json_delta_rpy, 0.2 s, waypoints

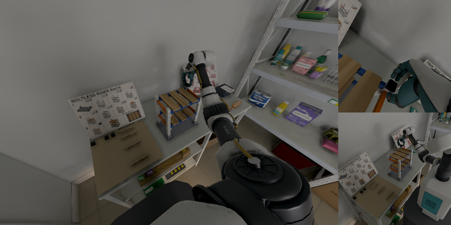R 579 -522 294, -1 2 -100, 100 1 -1, 35, tips 15 22 124, 23 72 125, 6 72 125, -10 41 63, -22 40 58. Base. Camera 61 -49 712, 59 -37 -71, -53 -85 0

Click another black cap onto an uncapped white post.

{"arm": {"position": {"x": -0.2, "y": -0.5, "z": 15.8}, "thumb": {"thumb_x": 0.2, "thumb_y": 0.1, "thumb_z": 0.0}, "index": {"index_x": 0.1, "index_y": 0.3, "index_z": 0.0}, "middle": {"middle_x": 0.0, "middle_y": 0.1, "middle_z": 0.0}, "ring": {"ring_x": 0.0, "ring_y": 0.1, "ring_z": 1.2}, "little": {"little_x": 0.4, "little_y": -0.3, "little_z": 0.9}}, "base": {"forward": 0.0, "left": 0.1, "turn_left": 0.0}}
